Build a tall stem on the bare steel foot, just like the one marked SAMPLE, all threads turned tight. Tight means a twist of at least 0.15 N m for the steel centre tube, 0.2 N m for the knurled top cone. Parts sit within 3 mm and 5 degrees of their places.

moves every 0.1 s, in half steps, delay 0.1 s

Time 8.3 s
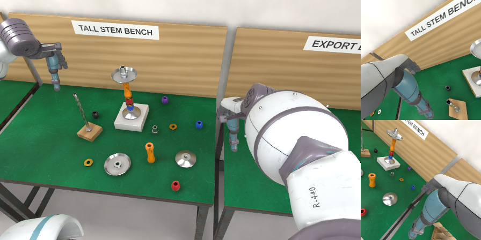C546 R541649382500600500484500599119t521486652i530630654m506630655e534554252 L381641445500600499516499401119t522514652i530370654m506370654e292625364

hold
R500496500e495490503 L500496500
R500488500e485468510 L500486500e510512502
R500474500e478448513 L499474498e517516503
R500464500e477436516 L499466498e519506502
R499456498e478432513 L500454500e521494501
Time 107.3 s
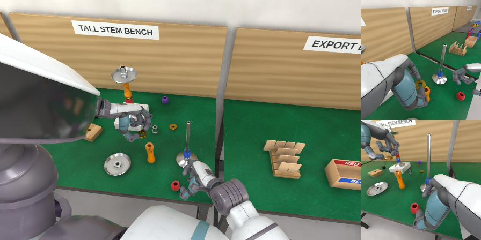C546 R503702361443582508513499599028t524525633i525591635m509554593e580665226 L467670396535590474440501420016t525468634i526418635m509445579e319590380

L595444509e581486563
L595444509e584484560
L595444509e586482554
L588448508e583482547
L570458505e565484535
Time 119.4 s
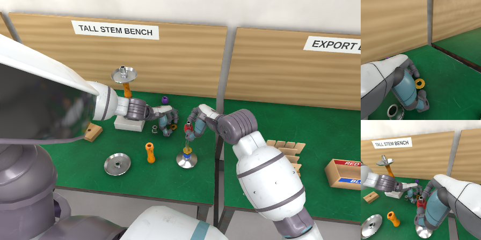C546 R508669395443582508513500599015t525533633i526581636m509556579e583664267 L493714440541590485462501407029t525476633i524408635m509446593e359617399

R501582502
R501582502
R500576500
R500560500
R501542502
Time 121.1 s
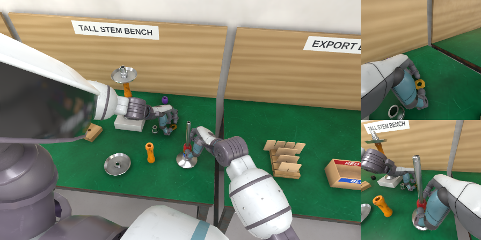C546 R508693395443582508513499599017t525532634i526582636m509556579e579670259 L493713440541590485463501407020t524470633i526414635m509446593e359616400

R511496500t500494501i500505499 Lt500498500i500505500
R521490498t500492500i499509499m500499506 Lt500497500i500505500
R535482496t498491504i498511502m500498509 L500500500t500501500i500501500
R553478492499500503500t497490510i498508507m500498509 Lt500499499i500502499m500500499
R556488493499496509500t496494508i498505507m500500507 Lt501497498i501504498m500500496
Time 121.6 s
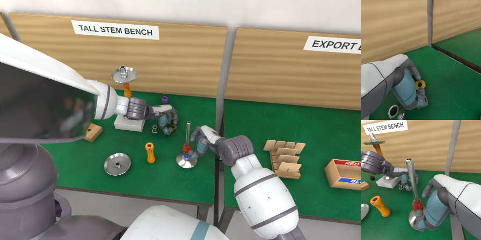C546 R514690394443582508513499599031t524523636i525593637m509554586e583665257 L493713440541590485463502407017t524469634i526419636m509446593e359616400

R540506496500492520500i498504506m500500505 Lt500495498i501505497
R520524502500490526500m500500504 L500492500m500500496
R512534503501490528500 L499472498t500494498i501507497m500500496
R508532503501490523500t501500500 L496448491m500500496
R505524502501494517500t502500500 L492428475m500500496
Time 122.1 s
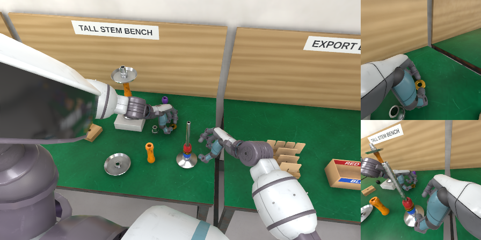C546 R522694393428569503505501600038t521518643i522598644m509554592e585664254 L493709440541590485463502407016t524468634i526418635m509446587e357613400

R503514501500496511500 L487414460e463452496
L483406451m500500496e458446494
L484402444e459450491
L486406441m500500496e461454491
L492406440e471456493
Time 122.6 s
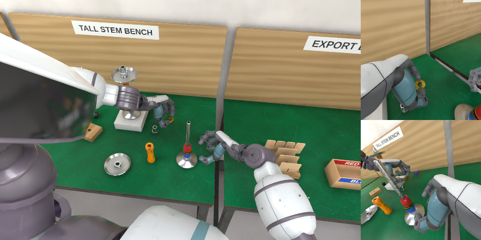C546 R522696394423564501503501600038t522518643i522598644m509554593e583666254 L490688430541590486463502407016t524468634i526418635m509446581e348603398

L502408438m500499498e479460496
L515410433e494466502
L526416428e511470510
L537426423e528474519
L548432425e543480525
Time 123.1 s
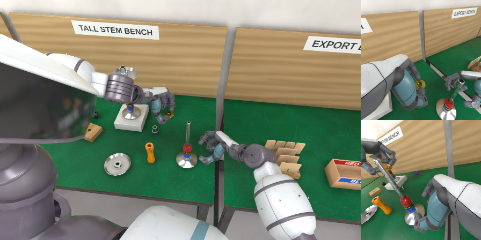C546 R522696393423564501503501600038t522518643i522598644m509554593e583666254 L492661410541590485463502407016t524468634i526418635m509445579e346592399

L548446434e552484525
L540464450e546488522
L526478469e532492514
L512490486
hold
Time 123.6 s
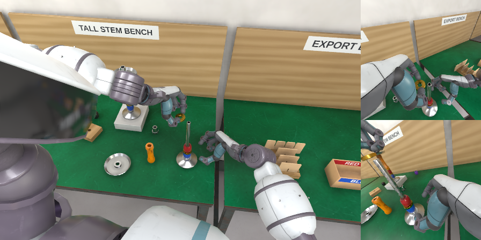C546 R522696393423564501503501600038t522518643i522598644m509554593e583665254 L501651397541590485463502407016t524468634i526418635m509445579e356590403

hold
hold
L512502497
L525502492
L532504488
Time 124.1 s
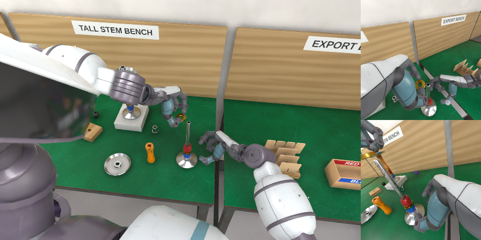C546 R522696394424564501503501600038t522518643i522598644m509554593e583665254 L503651396541590485462501407016t524468634i526418635m509445579e359591404

L531504491
L519508494e523502508
L507510497
L501512497499500498500
L500514500
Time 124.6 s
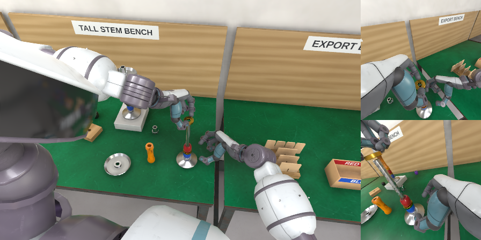C546 R522696394424564501503501600038t522518643i522598644m509554593e583665254 L509652394541590485463501407016t524468634i526418635m509445579e364592406

L500514500
L500512500
L500508500
hold
hold
